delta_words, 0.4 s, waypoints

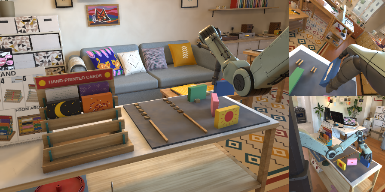R 394 336 1084, 0 100 0, 96 0 27, 73, tips 19 -7 149, 19 115 150, 8 54 76, -14 51 67. Base. Camera 469, -1 35 94, 100 4 0

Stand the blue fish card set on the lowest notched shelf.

R left 29 up 54 near 22 tipaway 9 ccw 11 close 15t500527504i502472502m500499501r500499500 B500500500
